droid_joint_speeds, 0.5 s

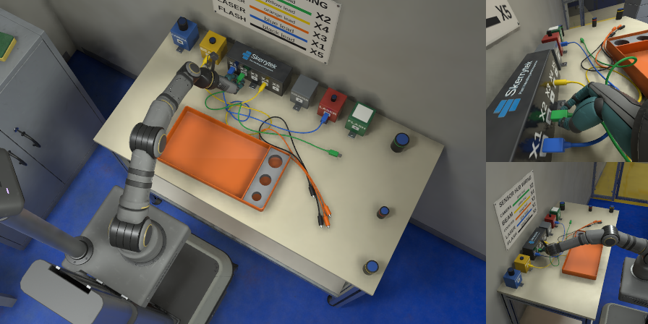R joints -16 58 -5 61 127 -51 -2, 698 19 45, 80 -3 -60, -28 -91 -32, 3, tips 7 28 104, 14 49 106, 5 38 53. Torso joints 533. Base. Camera -27 -471 1619, 28 20 -94, 50 -87 -3

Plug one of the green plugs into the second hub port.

[-0.01, -0.05, -0.01, 0.09, -0.02, 0.03, 0.04, 0.96, -0.018, -0.046, 0.017, -0.006, 0.047, 0.021, 0.000, 0.000, 0.000, 0.000, 0.000, 0.000, 0.000]
